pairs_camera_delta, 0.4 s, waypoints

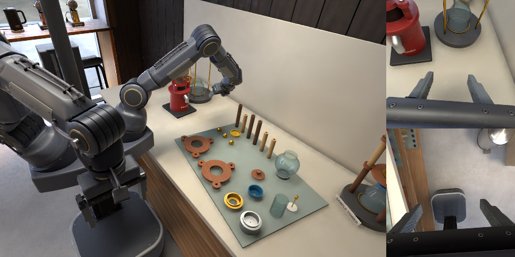R -170 179 523, -4 80 60, -80 33 -50, 110. L 132 -194 1313, -31 25 92, 90 -24 37, 65. Base. Camera 781, 4 -80 -60

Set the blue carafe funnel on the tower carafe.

R: position x=+0 y=+0 z=+0 rotation rx=+0.1 ry=+0.0 rz=-0.1 | L: position x=+29 y=+99 z=-109 rotation rx=-0.9 ry=+18.1 rz=+13.7 grip=+13 | base forward=+0 left=+0 turn_left=+0.0
